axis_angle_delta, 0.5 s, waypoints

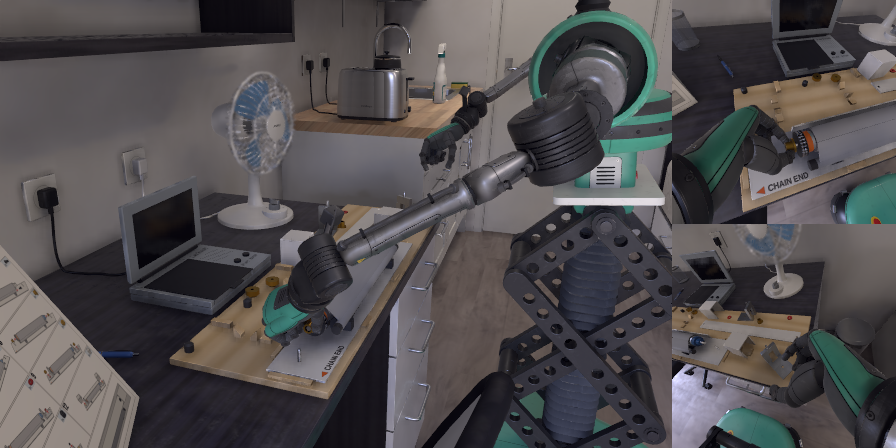R 363 -249 152, -14 69 -71, 98 1 -18, 28, tips 15 17 124, 16 77 126, 6 44 74, -10 41 66, -21 39 60. L 416 532 60, -14 -58 -81, -98 -2 18, 3, tips 16 -34 124, 16 -60 125, 7 -45 63, -10 -43 56, -22 -42 51. Base. Camera 98 1270 511, 33 -89 -33, -94 -34 0

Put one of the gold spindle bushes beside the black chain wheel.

right position: 0.0 0.0 0.0; gripper: 2.8; thumb: 0.0 0.0 0.0; middle: 0.0 0.0 0.0; little: 0.0 0.0 0.0
left position: 0.1 -0.4 0.1; rotation: 0.80 -0.59 0.00 0.7; gripper: 0.0; thumb: 0.1 -1.0 -0.4; index: 0.2 1.0 -0.3; middle: 0.0 0.0 0.0; ring: 0.0 0.0 0.0; little: 0.1 0.1 0.0
base: 0.0 0.0 0.0
